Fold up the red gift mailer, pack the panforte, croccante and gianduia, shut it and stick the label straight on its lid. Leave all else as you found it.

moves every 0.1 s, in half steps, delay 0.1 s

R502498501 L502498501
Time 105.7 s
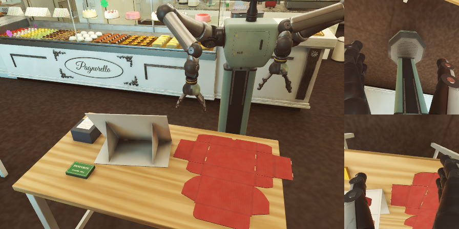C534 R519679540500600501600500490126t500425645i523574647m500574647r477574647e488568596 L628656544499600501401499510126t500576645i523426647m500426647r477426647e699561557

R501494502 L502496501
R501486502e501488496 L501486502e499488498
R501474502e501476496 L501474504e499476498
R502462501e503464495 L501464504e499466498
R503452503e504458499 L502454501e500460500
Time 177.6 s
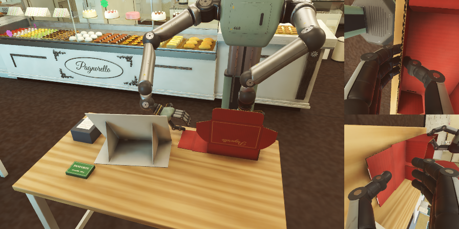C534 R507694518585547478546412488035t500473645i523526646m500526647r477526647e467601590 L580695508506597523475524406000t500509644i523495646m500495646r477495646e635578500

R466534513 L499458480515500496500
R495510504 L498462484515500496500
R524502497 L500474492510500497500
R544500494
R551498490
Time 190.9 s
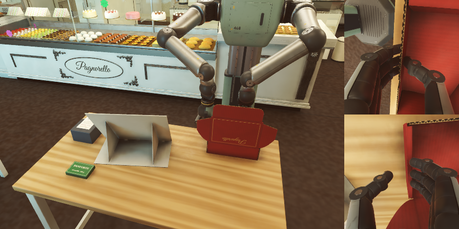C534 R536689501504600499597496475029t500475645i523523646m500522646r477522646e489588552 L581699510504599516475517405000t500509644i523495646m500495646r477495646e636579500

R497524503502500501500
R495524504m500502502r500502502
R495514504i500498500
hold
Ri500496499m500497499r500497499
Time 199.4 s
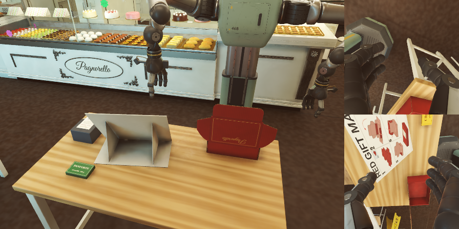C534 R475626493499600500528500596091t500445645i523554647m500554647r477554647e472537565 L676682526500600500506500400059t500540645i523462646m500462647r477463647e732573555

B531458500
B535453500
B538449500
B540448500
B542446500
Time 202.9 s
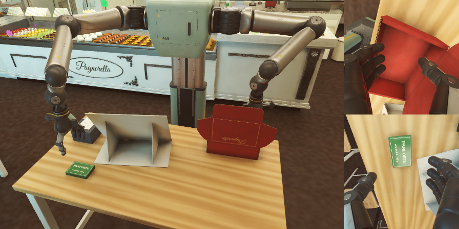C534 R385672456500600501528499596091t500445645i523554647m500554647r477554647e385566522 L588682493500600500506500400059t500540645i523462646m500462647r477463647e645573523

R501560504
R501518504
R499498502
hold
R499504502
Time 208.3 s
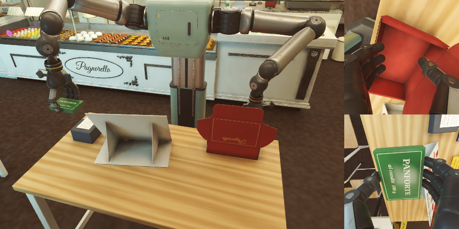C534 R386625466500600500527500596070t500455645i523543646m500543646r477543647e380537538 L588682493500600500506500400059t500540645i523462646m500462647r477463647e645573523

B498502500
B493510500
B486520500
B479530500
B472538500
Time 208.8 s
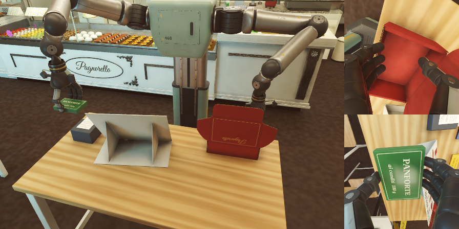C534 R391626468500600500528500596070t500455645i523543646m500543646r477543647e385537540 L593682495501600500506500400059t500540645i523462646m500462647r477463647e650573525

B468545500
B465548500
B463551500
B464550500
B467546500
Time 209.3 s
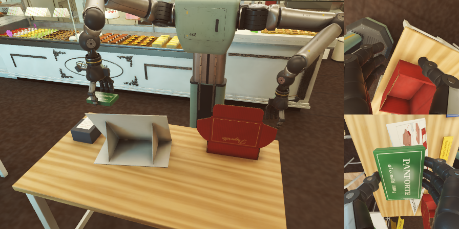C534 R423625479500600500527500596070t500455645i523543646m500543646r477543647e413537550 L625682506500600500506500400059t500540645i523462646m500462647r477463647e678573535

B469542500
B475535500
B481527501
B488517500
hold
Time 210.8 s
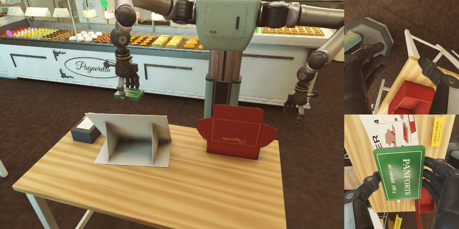C534 R446626487500600500527500596070t500455645i523543646m500543646r477543647e440537559 L648682514500600500506500400059t500540645i523462646m500462647r477463647e705573544

R586538532493500491500
R600546539491498490500
R600546539493498489500
R599546537493500489500
R599548535493500489500e496522495
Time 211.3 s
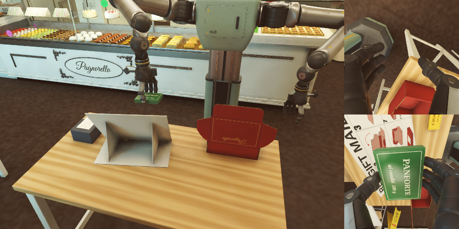C534 R469637495507600495527503596070t500455645i523543646m500543646r477543647e435543564 L648682514500600500506500400059t500540645i523462646m500462647r477463647e705573544

R597546535493500489500
R599546537493498489500
R599546537493498489500
R596544534493500491500
R599546527496500493500e529526446
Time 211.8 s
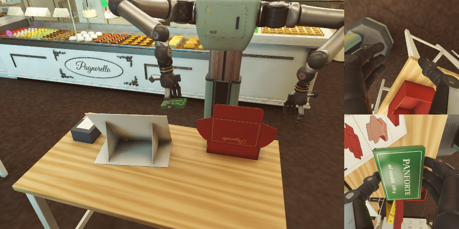C534 R496650504515598488527507596070t500455645i523543646m500543646r477543647e435550560 L648682514500600500506500400059t500540645i523462646m500462647r477463647e705573544

R600546518e543524430
R602546507e562526416
R605546498501498502500
R607546489504498505500
R601544482507500509500
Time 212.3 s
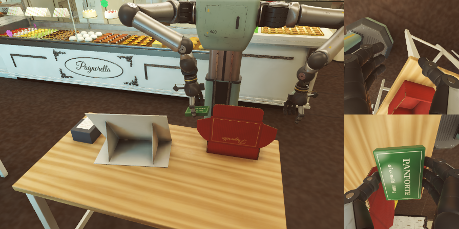C534 R525664506516598488526507596070t500455645i523543646m500543646r477543647e449557540 L648682514500600500506500400059t500540645i523462646m500462647r477463647e705573544

R602544478507500511500
R603542476507500511500e630530431
R603542476507500511500e636528444
R601542476507500511500
R601544476507500511500
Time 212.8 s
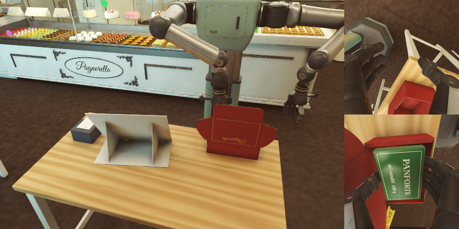C534 R553677499506600496526502597070t500455645i523543646m500543646r477543647e483566519 L648682514500600500506500400059t500540645i523462646m500462647r477463647e705573544

R594540478507500509500
R557522488
R516504498
R497496503498500501500
hold
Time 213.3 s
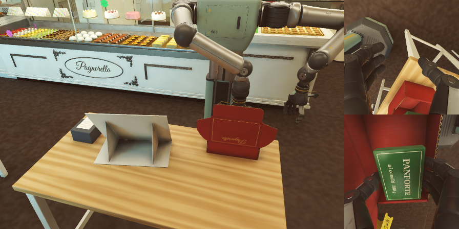C534 R569684495500600500526500597070t500455645i523543646m500543646r477543647e508574516 L648682514500600500506500400059t500540645i523462646m500462647r477463647e705573543

hold
hold
hold
R498498501
R496500499
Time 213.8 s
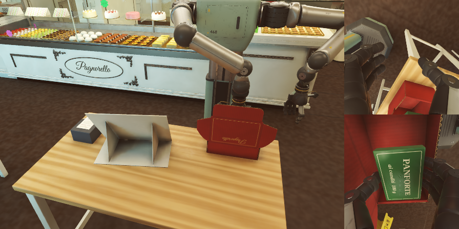C534 R569684495500600500526500597070t500455645i523543646m500543646r477543647e509574516 L648682514500600500506500400059t500540645i523462646m500462647r477463647e705573544

hold
hold
hold
R499530502
R496560501
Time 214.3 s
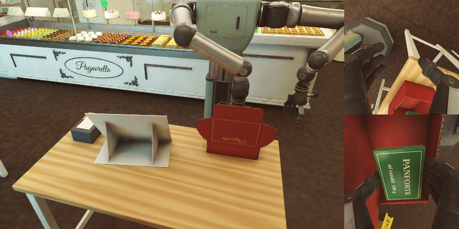C534 R569685495500600500526500597070t500455645i523543646m500543646r477543647e508574516 L648682514500600500506500400059t500540645i523462646m500462647r477463647e705573543

R496570501e508564508
R499566502e506572513
R499552504e504562513
R497538503e507540511
R497530503e507530509
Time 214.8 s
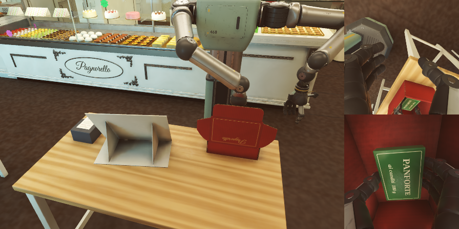C534 R568702495500600500526500597070t500455645i523543646m500543646r477543647e510590518 L648682514500600500506500400059t500540645i523462646m500462647r477463647e705573544

R499522502e506524507
R499512502e505518505
hold
hold
hold
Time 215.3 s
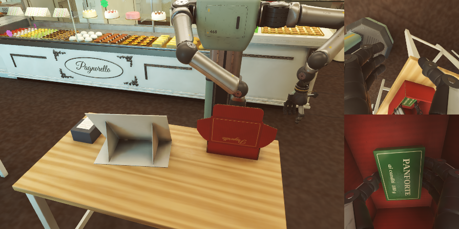C534 R568706495500600501526499597069t500455645i523543646m500543646r477543646e511595520 L648682514500600500506500400059t500540645i523462646m500462647r477463647e705573543

R499502502t500509499i500495500m500495500r500495499
Rt500499500i500499500m500499500r500500501
Ri500501500m500501500r500501500
Rm500501500
Rt500501500i500502500m500502500r500502500
Rt500499500i500502500m500502500
Rt500496500i500506500m500506500r500506500
Rt500492500i500510500m500510500r500510500
Rt500493500i500511500m500511500r500512500
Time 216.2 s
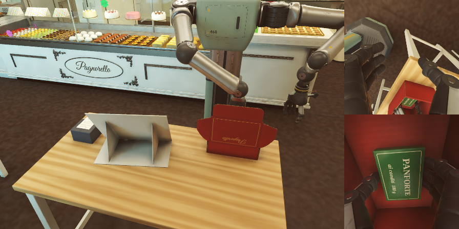C534 R568706494500600500526500597075t500452645i523545646m500545646r477544646e511595520 L648682514500600500506500400059t500540645i523462646m500462647r477463647e705573543

Rt500496500i500509500m500509500r500510500
Ri500506500r500507500
hold
Ri500502500r500502500
Ri500501500m500501500r500501500
Rm500499500r500500501
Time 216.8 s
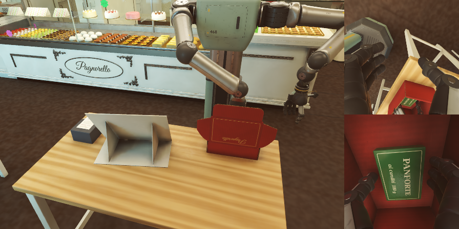C534 R568706494500600500526500597091t500447645i523555646m500556646r477556647e511595520 L648682514500600500506500400059t500540645i523462646m500462647r477463647e705573543

Ri500499500r500499500
Rm500498500
R499472504i500499500m500498500r500498500
R499418504i500498500m500498500r500498500
R486388508m500498500r500498500
R457398518i500498500r500498500
R425430529
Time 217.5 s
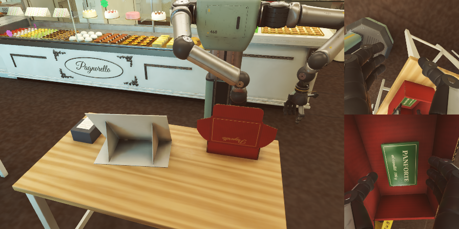C534 R567692495500600500526500597089t500446645i523553646m500553646r477554647e505587517 L648682514500600500506500400059t500540645i523462646m500462647r477463647e705573543

R395470539e397470512
R377496544
R375504545
R376504547502502499500
R374504547
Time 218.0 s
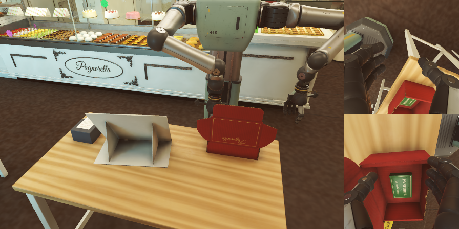C534 R536684506500600499526500597088t500446645i523552647m500552646r477552647e469579525 L648682514500600500506500400059t500540645i523462646m500462647r477463647e705573544

R376504547
R374504547e402486573
R373504545501502502500e406480580
R373504545e412484589
R376504547e419486597
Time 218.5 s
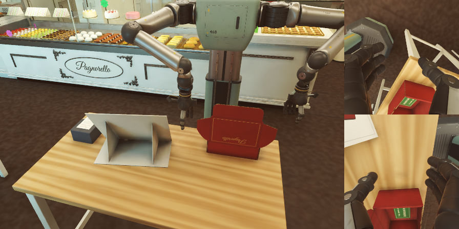C534 R506685517500600500527500596088t500446645i523552647m500552646r477552647e447576542 L648682514500600500506500400059t500540645i523462646m500462647r477463647e705573544

R374504547e425484606
R374504547
R376504547500502500500
R377504544
R379504544e470508610
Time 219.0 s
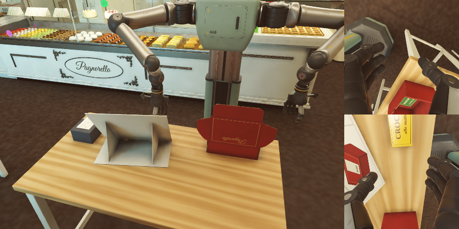C534 R471686529500600500528500596088t500446645i523552647m500552646r477552647e427573572 L648682514500600500506500400059t500540645i523462646m500462647r477463647e705573544

R404502537e483506581
R456500520e495502535
hold
hold
hold
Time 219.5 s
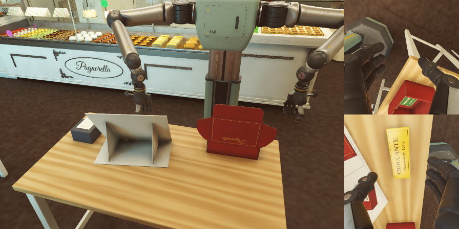C534 R452687536500600500528500596088t500446645i523552647m500552646r477552647e423573590 L648682514500600500506500400059t500540645i523462646m500462647r477463647e705573544

hold
R496534501t500501500i500498500m500498500r500498500
R494568500t500504500i500495500m500495500r500495500
R494570500i500495500m500494500r500495500
R498556501t500504500i500495500m500494500r500495500
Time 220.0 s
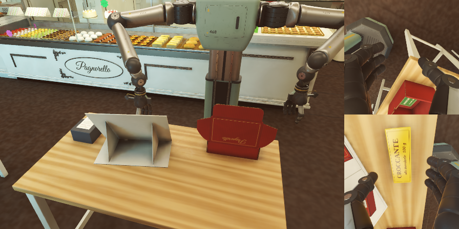C534 R452695536500600500528500596086t500447645i523550646m500550646r477551647e423576587 L648682514500600500506500400059t500540645i523462646m500462647r477463647e705573544

R501548502t500503500i500495500r500495500
R501542504m500497500
R501524502t500503500i500498500r500498500
R501508502t500504500
Rt500502500i500498500m500498500r500498500
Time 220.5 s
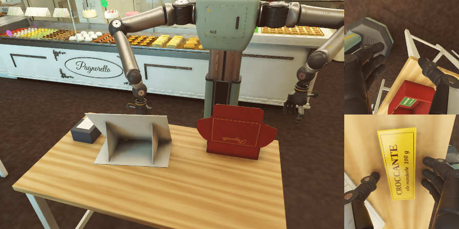C534 R451707536500600500528500596076t500451645i523544646m500544646r477545646e425582582 L648682514500600500506500400059t500540645i523462646m500462647r477463647e705573544

Rt500507500i500495500m500495500r500495500
Rt500509500i500493500m500493500r500493500
Rt500514499i500490500m500490500r500490500
Rt500516497i500488499m500489499r500488499
Rt500515497i500488499m500488499r500488499
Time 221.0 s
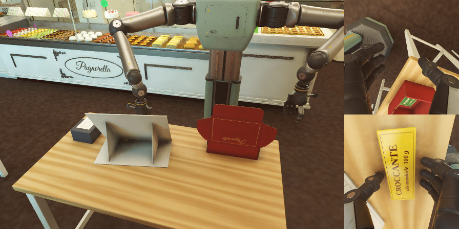C534 R451707536500600500528500596061t500460645i523539646m500539646r477540646e425582582 L648682514500600500506500400059t500540645i523462646m500462647r477463647e705573544

Rt500514497i500488499m500488499r500488499
Rt500512498i500488499m500489499r500489499
Rt500513498
Rt500514497m500490499
Rt500515497i500491499m500491499
R498496499
R498470501
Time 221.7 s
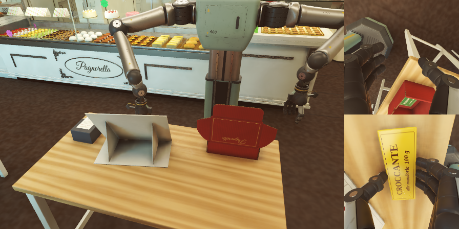C534 R451707536500600500528500596047t500467644i523531646m500531646r477532646e425582582 L648682514500600500506500400059t500540645i523462646m500462647r477463647e705573544

R502440501e492468517
R508412498
R521404494
R555432483
R589466469
